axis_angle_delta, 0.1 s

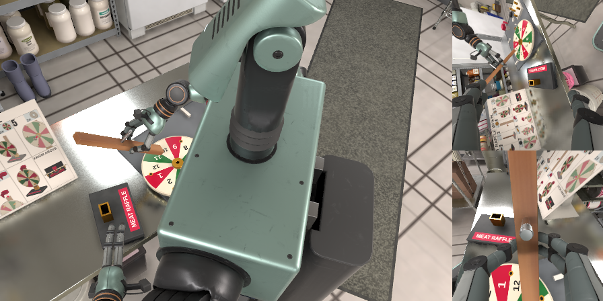R 431 -297 179, 54 51 -67, 73 -68 7, 25, tips 0 -22 144, 12 21 146, -12 21 146. L 298 58 247, 28 -77 -57, -19 54 -82, 126, tips 0 75 145, 12 -74 147, -12 -74 147. Base. Camera 40 304 1127, 8 -58 -81, -97 -25 8

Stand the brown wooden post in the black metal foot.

right position: 0.3 4.3 1.8; rotation: 0.72 -0.67 -0.15 10.1; gripper: 1.1; thumb: 0.0 2.9 -1.5; index: 0.0 -2.4 -1.0; middle: 0.0 -2.4 -1.0
left position: 0.0 0.0 0.0; rotation: -0.67 -0.74 0.08 0.1
base: 0.0 0.0 0.0
